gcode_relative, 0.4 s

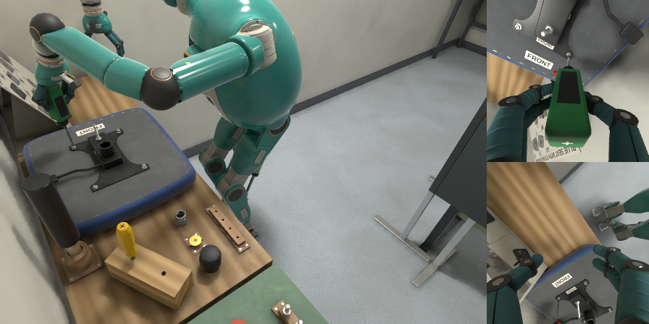R 417 -188 990, 0 -1 -100, -89 46 0, 75, tips 0 -47 145, 12 46 147, -12 46 146. L 601 48 994, 20 -29 -94, 82 57 0, 35, tips 0 27 145, 12 -26 146, -12 -26 146. Base. Camera 535 989 1523, -37 -63 -68, -88 48 4

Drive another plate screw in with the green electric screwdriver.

T1 G91 G1 X0.0 Y0.0 Z0.0 A0.0 B0.0 C0.0 S75.3
T2 G91 G1 X0.0 Y0.0 Z0.0 A0.0 B0.0 C0.0 S20.8
